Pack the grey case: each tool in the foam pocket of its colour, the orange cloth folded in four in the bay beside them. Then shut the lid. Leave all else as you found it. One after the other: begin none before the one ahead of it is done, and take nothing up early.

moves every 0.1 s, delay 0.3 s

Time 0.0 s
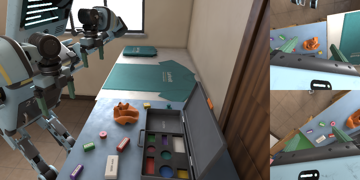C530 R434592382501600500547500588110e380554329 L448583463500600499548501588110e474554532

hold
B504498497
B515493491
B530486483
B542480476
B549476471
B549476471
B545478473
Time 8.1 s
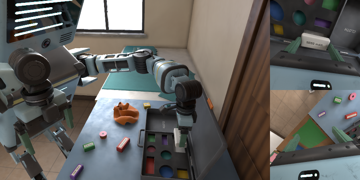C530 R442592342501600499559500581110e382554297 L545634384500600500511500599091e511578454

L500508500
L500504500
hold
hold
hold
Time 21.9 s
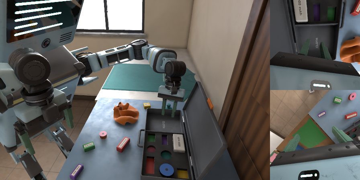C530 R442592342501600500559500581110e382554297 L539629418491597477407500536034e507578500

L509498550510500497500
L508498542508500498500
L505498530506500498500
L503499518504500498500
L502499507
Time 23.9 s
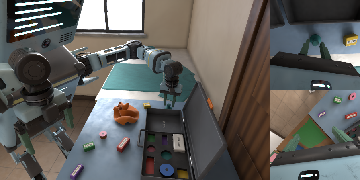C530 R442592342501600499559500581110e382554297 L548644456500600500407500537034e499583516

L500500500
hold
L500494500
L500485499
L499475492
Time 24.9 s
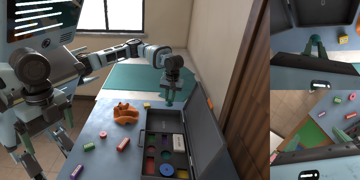C530 R442592342501600499559500581110e382554297 L547632450500600500407501538020e500581514

L491499451500504500500
L491500450500505500500
L491500450500505500500
L491500450499504500500e508492458
L491501450499504500500e505491458
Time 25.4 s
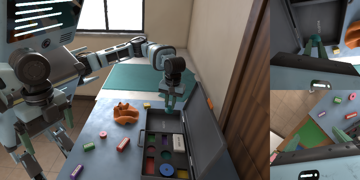C530 R442592342501600499559500581110e382554297 L542627427500600500410500544020e507573497

L491499450500504500500e503494456
L491500450500505500500
L491500450500505499500
L491500451499504499500
L491500453499504500500
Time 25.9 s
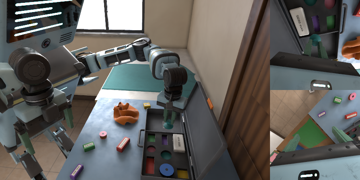C530 R442592342501600499559500581110e382554297 L536627397499600501415499552020e511570473

L493500461500504500500
L495500472e493500471
L497500484499501499500e495496485
L499499493e498497493
L500499499e500500499
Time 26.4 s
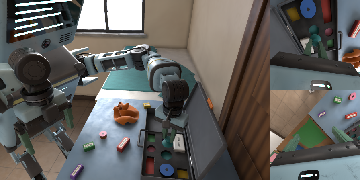C530 R442592342501600499559500581110e382554297 L531627373499600501419499559020e509571449

hold
hold
hold
L499509498
L499517497
L499520497
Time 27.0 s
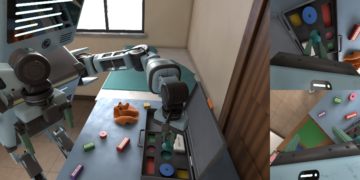C530 R442592342501600499559500581110e382554297 L530627371500600500420500559020e507571445

L500517498
L499513499
L500510500
L500509500
L500508500
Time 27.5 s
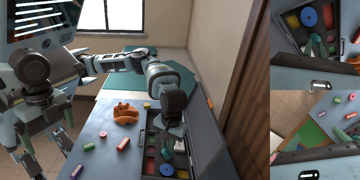C530 R442592342501600499559500581110e382554297 L530635369500600500419500559020e508574444

L500506499
hold
L500500500
L500500500500500500500
L500500500500500500510
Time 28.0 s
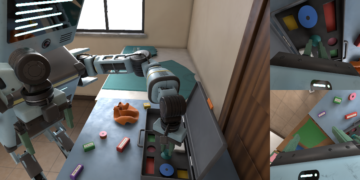C530 R442592342501600499559500581110e382554297 L530639369500600500419500559020e508577444

L500500499500500500506
L500498500
L500490500
L498481501500501500500
L488479505500506500500e499484509
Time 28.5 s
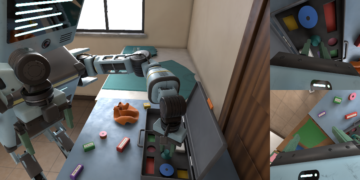C530 R442592342501600499559500581110e382554297 L530639369500600500419500559026e508577444

L477483511500511500524
L468490516500514501500
L464496517500516501500
L462500517500517501500
L462500518501517500500
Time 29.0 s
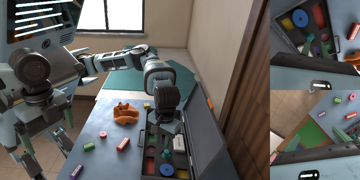C530 R442592342501600500559500581110e382554297 L525631372500600500425500566030e508571448

L462500518501518500500e501495515
L462500518500518501500e500494513
L461501518500517501500e500495513
L462501518500517501500
L462500517500518501500
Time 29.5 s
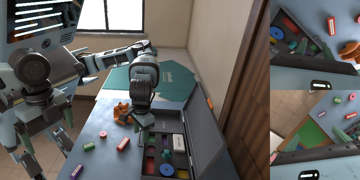C530 R442592342501600500559500581110e382554297 L503630382501600500452500588050e510569459

L462500518501517501500
L462500518501517501500
L462500517500517501500e499495503
L464500516500516501500e498493500
L467499515500515500500
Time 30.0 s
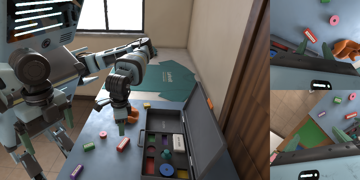C530 R442592342501600500559500581110e382554297 L482630393500600500483500599050e510567465

L474500512500512500500
L483500508501508501500
L492500504501504501500
hold
hold
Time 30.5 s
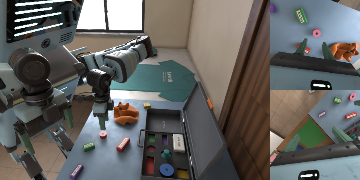C530 R442592342501600499559500581110e382554297 L465630401500600500510500600050e509565464

L499511500
L498522500
L498528500
L498528500
L498525500
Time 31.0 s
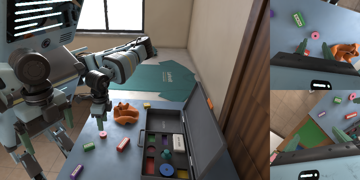C530 R442592342501600499559500581110e382554297 L464633401500600501512500599050e509566463

L499519500e502509496
L500510500e501502499
L500503500
hold
L500500500499500500460
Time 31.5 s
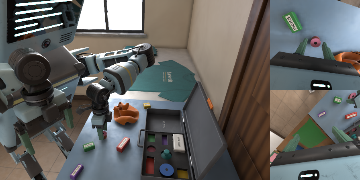C530 R442592342501600499559500581110e382554297 L463646401500600501512499599050e511573460

L500500500499500500460
L500500500500500500460
L500500500500500500465
L500498500
L501490500
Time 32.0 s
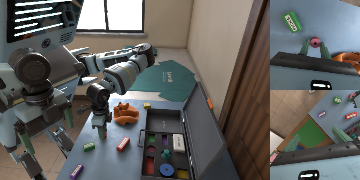C530 R442592342501600499559500581110e382554297 L463646401500600500512500599033e511573460

L505480498500499500500
L518475492501495500500
L532474486501491500500
L540477483500488500500
L544481482500487500500e498492506
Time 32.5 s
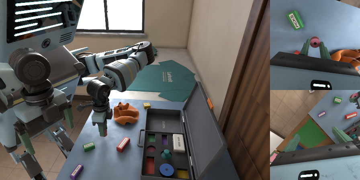C530 R442592342501600499559500581110e382554297 L465640400500600500510500599032e511571461

L546487480500487500500
L548493479500487499500
L549498480500487499500
L549500480500487499500
L547501480500487499500e499502484
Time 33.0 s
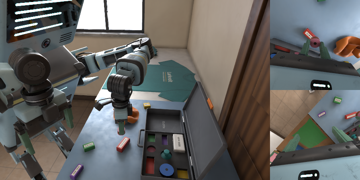C530 R442592342501600499559500581110e382554297 L488630390499600500487500599032e510567465

L542501481500488499500
L533500485500490499500
L523501490500493499500
L512501495
hold
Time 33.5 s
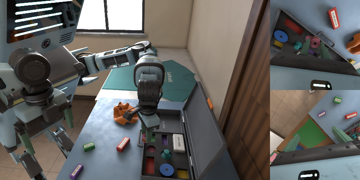C530 R442592342501600499559500581110e382554297 L512630380499600501464499593032e510570458

hold
hold
L499508499
L499516498
L499519499
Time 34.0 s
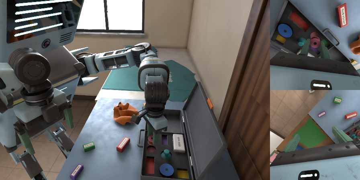C530 R442592342501600499559500581110e382554297 L516630378500600500460500592032e510571455

L500516499
L500513500
L500510500
L500509500
L500508500
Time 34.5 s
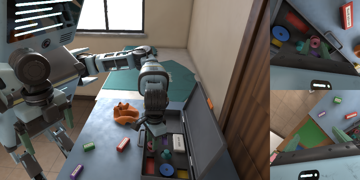C530 R442592342501600499559500581110e382554297 L516638377500600501460499592032e510574454

L500505500
hold
hold
L500500500500500500510
L500500500500500500508
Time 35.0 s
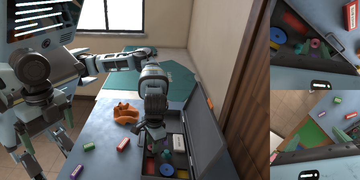C530 R442592342501600499559500581110e382554297 L516642377500600500460499592032e511577454

hold
hold
L500498500e499495500
L500488500
L498478500500501500500
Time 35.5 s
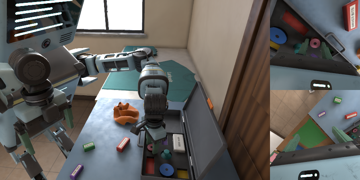C530 R442592342501600499559500581110e382554297 L516642377500600500460500592040e511577454

L492478503500507500500
L485483505500514500540
L481490507500518500540
L479495507500519500538
L479498507500519501500
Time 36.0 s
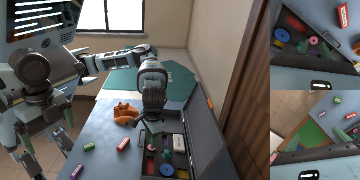C530 R442592342501600499559500581110e382554297 L514634378500600500467500594042e510573455

L479498507500519501500e500497507
L479499508500519501500e499494506
L479498508500518500500e500498505
L480498507500518500500e500498504
L480499507500519501500e500499503
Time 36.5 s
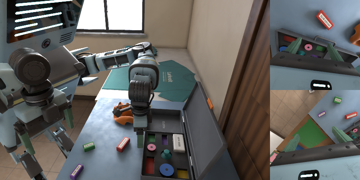C530 R442592342501600500559500581110e382554297 L503631382500600500502500600088e510571459

L480498507500518501500
L481498507500517500500
L485498505500513500500
L490499503500509500500
L495500502
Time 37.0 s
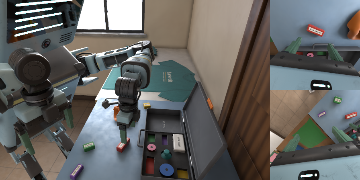C530 R442592342501600499559500581110e382554297 L492630386500600500536500593088e510570462

hold
hold
hold
L499511499501501500500
L498522499
L498528499
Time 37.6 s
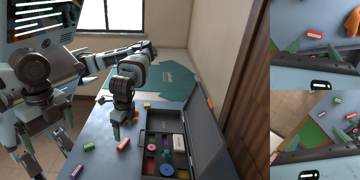C530 R442592342501600499559500581110e382554297 L488630388500600500546500589088e511570462

L499528499
L499525499e502509498
L499520500
L499511500
hold
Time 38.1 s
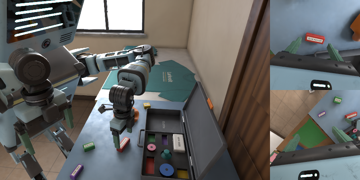C530 R442592342501600499559500581110e382554297 L487641387500600500547500588088e512575460

hold
L500499500500500500460
L500499500500500500460
L500500500500500500460
L500500500500500500490
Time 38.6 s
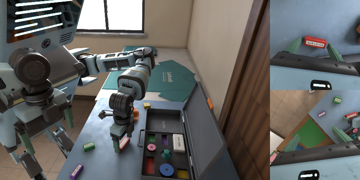C530 R442592342501600499559500581110e382554297 L487646387500600500547500588088e512577459

L501498500500500500490
L501491499500500500490
L502482497500499500500
L509474491500496500500
L517471483500493500500
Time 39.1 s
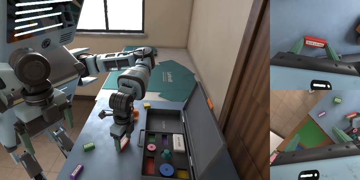C530 R442592342501600499559500581110e382554297 L487646387500600501547499588071e512577459

L524473475500491500500
L528478470500489500500e494490479
L532487468500488500500e493493474
L533494467500487499500
L531499468500488499500
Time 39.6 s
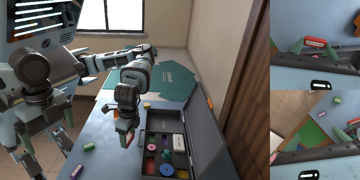C530 R442592342501600499559500581110e382554297 L494633380500600500539500592071e510572456

L529500470499489499500
L522500477499491499500
L515500485500494499500
L507501493500497499500
L502501498
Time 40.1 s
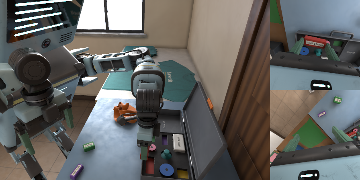C530 R442592342501600499559500581110e382554297 L510629363499600501517500599071e506573440

hold
hold
L499509499
L498517498
L498520498e500506498
